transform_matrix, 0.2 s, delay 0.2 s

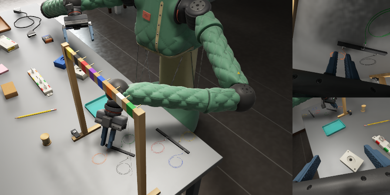R 586 -102 956, 45 68 -58, 85 -53 4, 110. L 879 365 814, 51 14 -85, -26 96 0, 18. Camera 1305 927 1658, -57 -48 -66, -64 77 -1
right matrix: 0.281 0.845 0.454 0.586 0.503 -0.533 0.680 -0.102 0.817 0.038 -0.575 0.956; gripper: 0.110
left matrix: -0.821 -0.263 0.507 0.879 -0.223 0.965 0.138 0.365 -0.526 0.000 -0.851 0.814; gripper: 0.018

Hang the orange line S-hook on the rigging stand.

right matrix: 0.280 0.845 0.455 0.586 0.503 -0.533 0.680 -0.102 0.818 0.039 -0.575 0.956
left matrix: -0.821 -0.263 0.507 0.880 -0.223 0.965 0.138 0.368 -0.525 0.000 -0.851 0.802; gripper: 0.015
